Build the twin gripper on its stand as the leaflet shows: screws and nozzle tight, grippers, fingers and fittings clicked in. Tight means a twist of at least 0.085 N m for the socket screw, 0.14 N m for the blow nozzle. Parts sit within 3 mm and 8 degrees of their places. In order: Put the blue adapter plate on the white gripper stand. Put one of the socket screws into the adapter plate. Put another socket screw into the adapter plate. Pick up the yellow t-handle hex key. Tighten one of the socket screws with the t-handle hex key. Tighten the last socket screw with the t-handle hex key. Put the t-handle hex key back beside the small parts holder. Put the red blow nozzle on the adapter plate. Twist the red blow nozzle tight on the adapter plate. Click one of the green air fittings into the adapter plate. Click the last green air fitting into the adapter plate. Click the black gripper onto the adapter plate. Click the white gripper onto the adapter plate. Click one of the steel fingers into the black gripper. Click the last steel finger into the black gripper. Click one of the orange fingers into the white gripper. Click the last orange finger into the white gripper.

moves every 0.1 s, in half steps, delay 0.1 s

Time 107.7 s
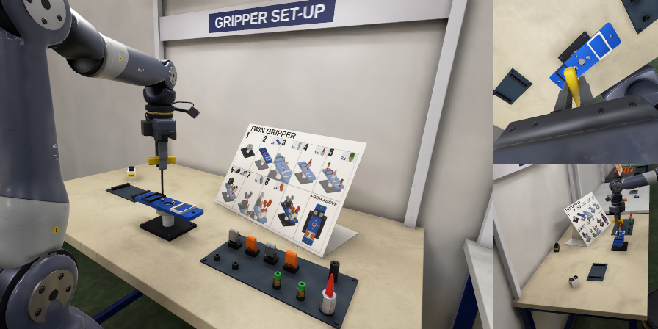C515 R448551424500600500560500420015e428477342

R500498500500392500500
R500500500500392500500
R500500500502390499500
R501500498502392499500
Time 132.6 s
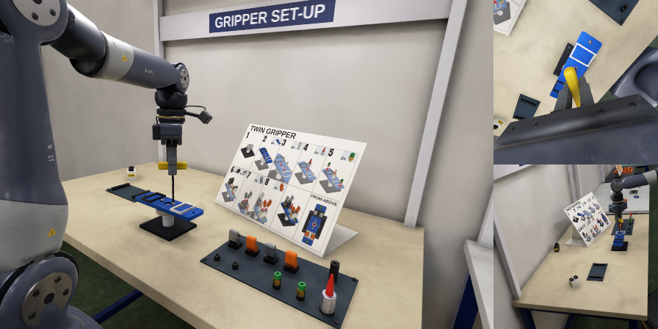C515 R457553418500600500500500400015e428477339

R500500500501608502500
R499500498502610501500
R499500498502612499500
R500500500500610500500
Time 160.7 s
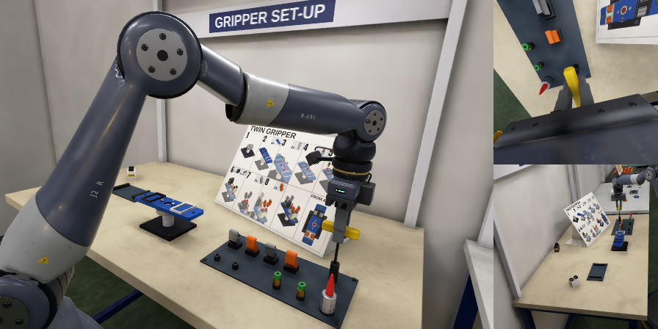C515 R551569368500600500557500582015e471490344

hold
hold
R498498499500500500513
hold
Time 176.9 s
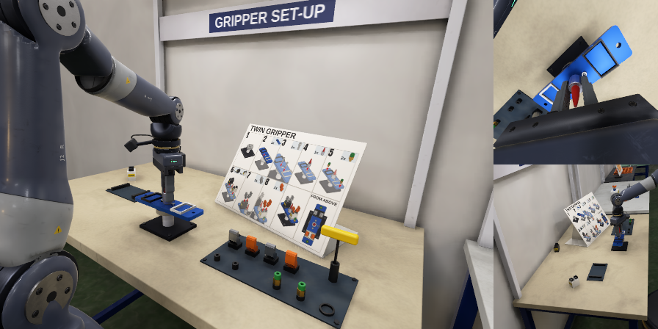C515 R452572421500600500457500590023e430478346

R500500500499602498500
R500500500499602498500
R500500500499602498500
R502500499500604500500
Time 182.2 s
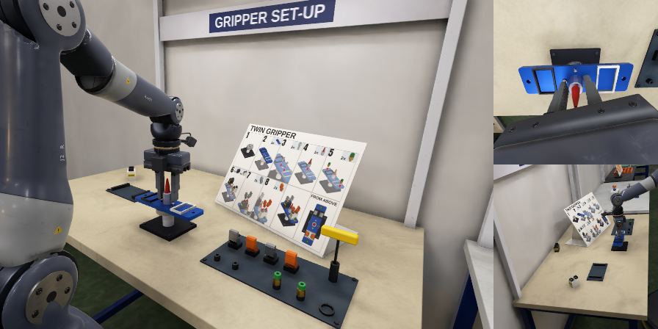C515 R453572421500600500597500477031e430478347

R500498500500398500500
R499498498500400500500
R499500498501398502500
R499500498501398502500
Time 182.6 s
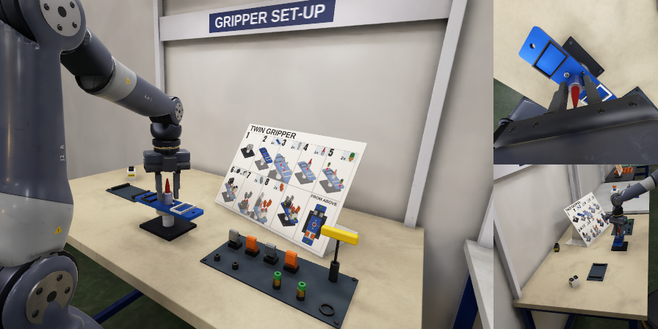C515 R453572421500600500586500551031e430478347

R502500499500398500500
R501498498500398500500
R499498498500398500500
R499500498502398501500
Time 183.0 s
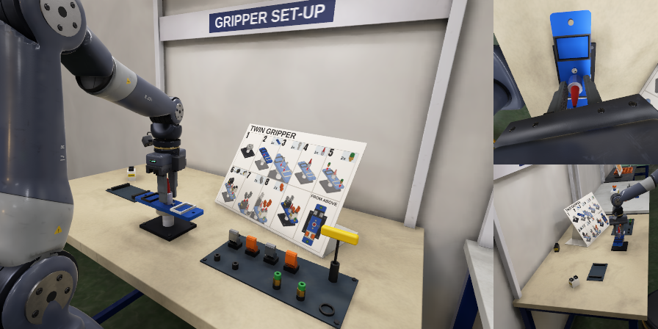C515 R453572421500600499517501599031e430478347

R499500498502398501500
R501498498500400500500
R502498499500398500500
R502500499500406500500
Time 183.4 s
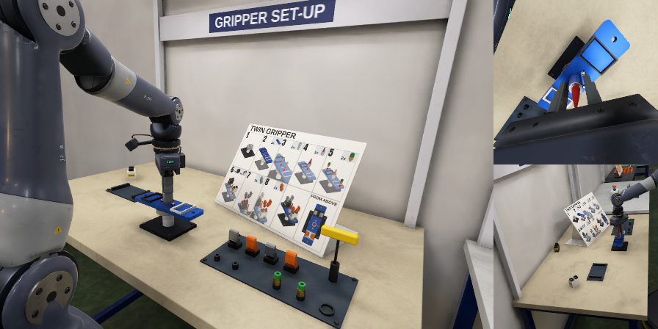C515 R452572421500600500444500583031e430478347

R499500498500442500500
R499500498500478500500
hold
hold
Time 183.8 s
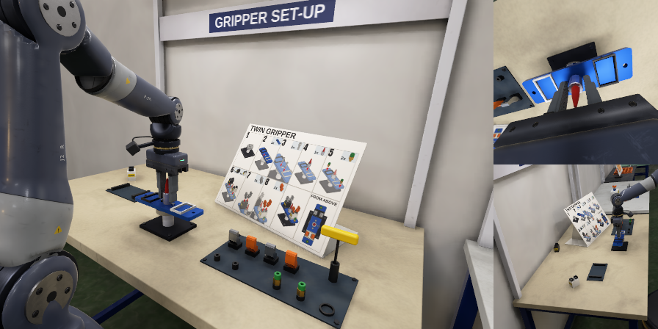C515 R452572421500600499418501557031e430478347

R502498499500502500469
hold
hold
R499500498
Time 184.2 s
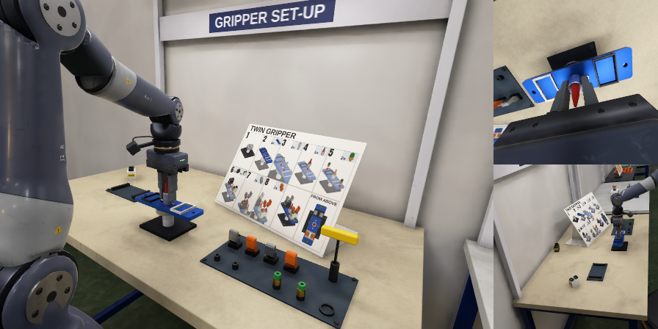C515 R452572421500600499418501558024e430478347

R499500498500506500500
R499500498500542500500
R499500498500582500500
R499500498500600500500
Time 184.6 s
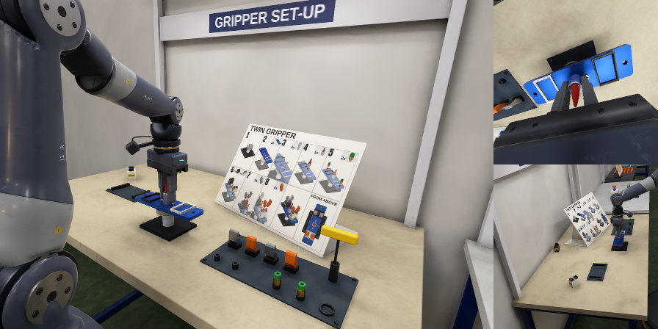C515 R452572421500600499426501568023e430478347

R500500500500602500500
R500500500500602500500
R500500500500602500500
R500500500499600498500
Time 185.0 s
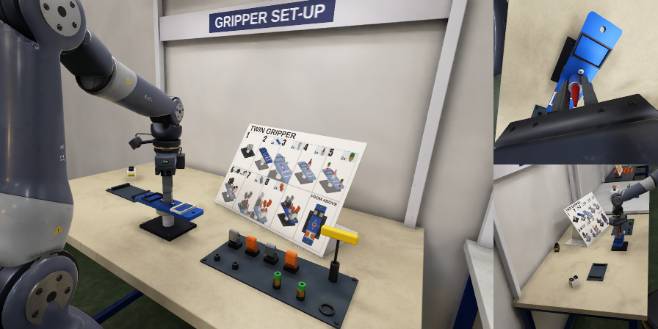C515 R453572421500600500494500600023e430478347

R500500500499602498500
R500500500499602498500
R500500500499602498500
R500500500500604500500
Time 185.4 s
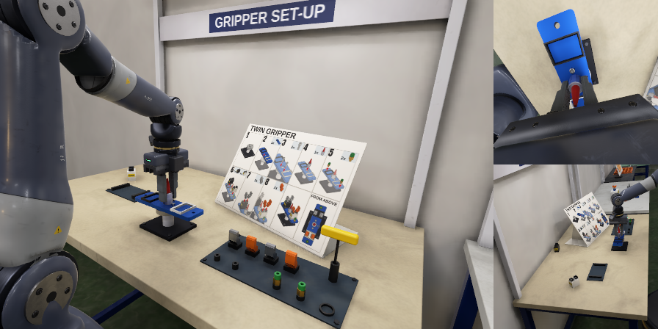C515 R452572421500600500571500571023e430478346

R502500499500604500500
R502500501498604501500
R502500501498602501500
R502500501499600498500
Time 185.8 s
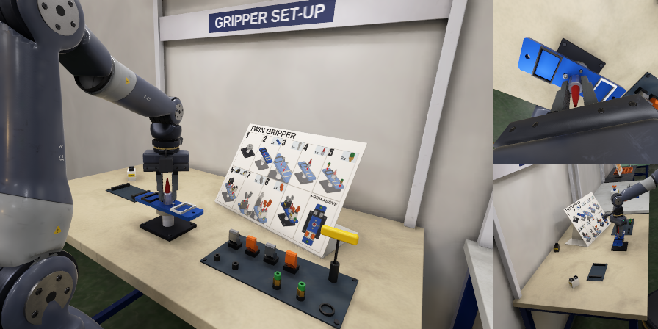C515 R452572420500600500600500510023e430478346

R502500501500604500500
R502500501500604500500
R502500499500604500500
R502500499500602500500
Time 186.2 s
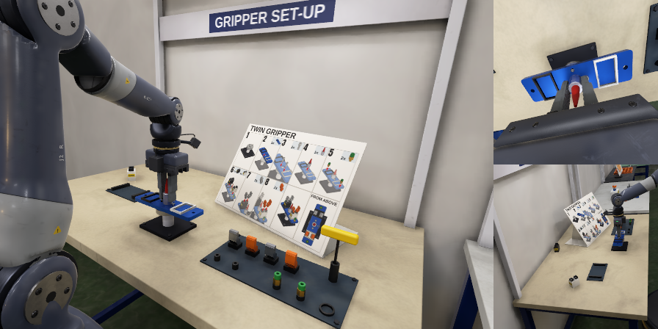C515 R452572420500600500579500438023e430478346

R502500499498602501500
R504500499498602501500
R504500499498604501500
R504500499499604498500
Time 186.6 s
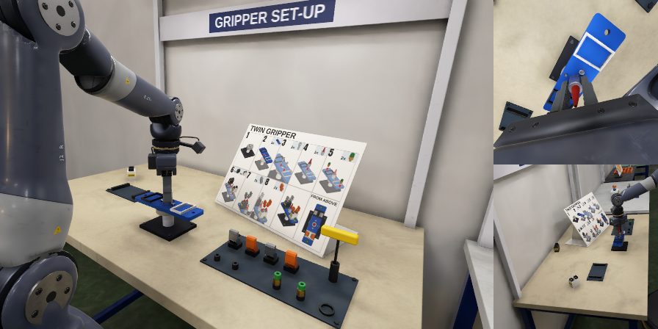C515 R452572421500600500504500400023e430478346

R504500499498602499500
R504500499498602501500
R501500498499602498500
R501500498498602499500
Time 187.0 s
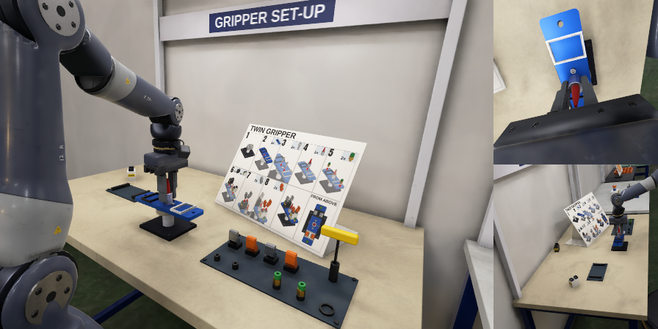C515 R452572421500600500433500426023e430478346

R501500498498602501500
R501500498500602500500
R501500498498596501500
R501500498498560501500
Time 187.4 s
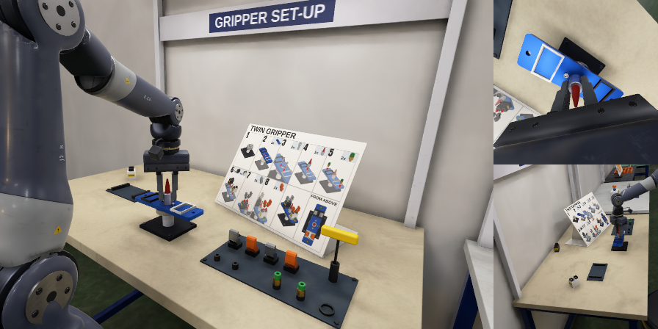C515 R452572421500600500400500492023e430478347

hold
hold
hold
R501500498500500500510
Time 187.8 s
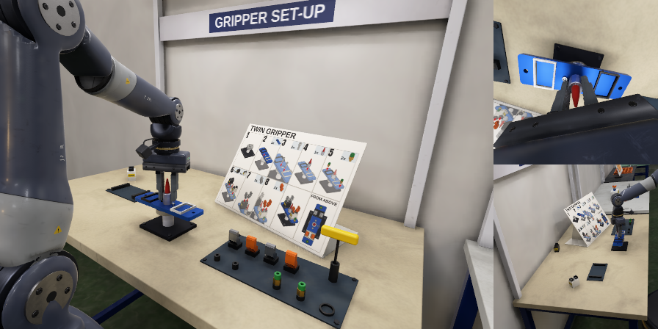C515 R452572421500600500400500509023e430478346

R501500498500500500508
hold
hold
R500498500500480500500
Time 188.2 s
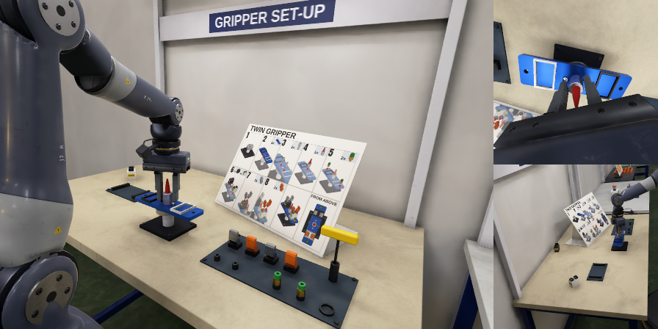C515 R453572420500600500400500509031e430478346

R500498500500442500500
R502498499500416500500
R502500499500406500500
R501500498500406500500
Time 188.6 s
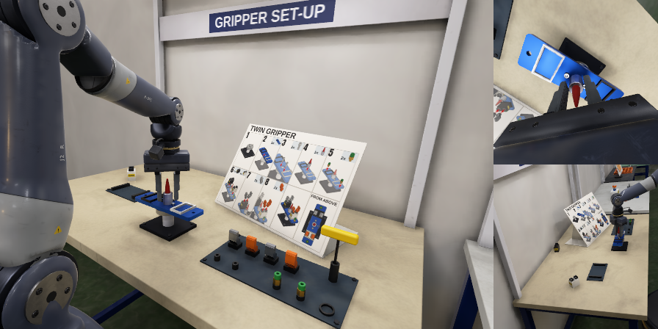C515 R453572421500600500406500465031e430478347

R499500498500406500500
R500498500500408500500
R500498500501406502500
R502500499501406502500
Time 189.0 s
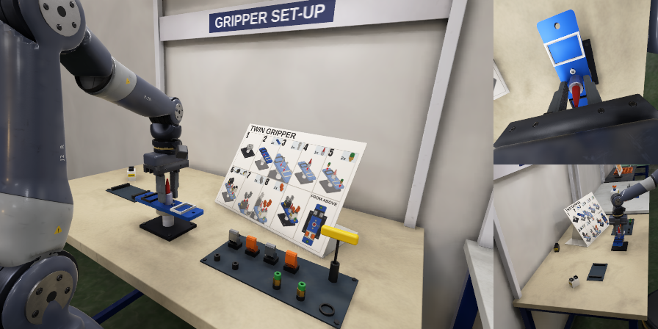C515 R453572421500600500459500409031e430478347

R502500499500408500500
R501500498500406500500
R499498498500408500500
R500498500500428500500
